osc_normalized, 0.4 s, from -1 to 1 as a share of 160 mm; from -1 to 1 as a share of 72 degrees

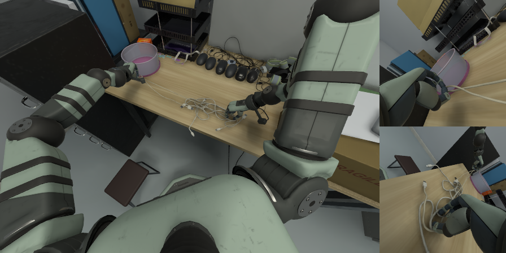R 363 -322 764, -2 -1 -100, 63 77 -2, 11, tips 12 23 104, 13 56 105, 5 37 62, -8 33 56. L 735 54 821, 36 -16 -92, -90 19 -39, 0, tips 16 -38 91, 16 -49 91, 5 -38 53, -8 -36 47. Camera 116 -22 1285, 45 -16 -88, -33 -94 0

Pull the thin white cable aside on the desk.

[-0.079, -0.039, 0.002, -0.007, 0.007, -0.028, 0.62, 0.000, 0.000, 0.000, 0.000, 0.000, 0.000, 0.000, 0.000, 0.000, 0.000, 0.000, 0.000, 0.080, 0.272, 0.047, 0.041, -0.004, 0.085, 1.00, 0.000, 0.000, 0.000, 0.000, 0.000, 0.000, 0.000, 0.000, 0.000, 0.000, 0.000, 0.000]
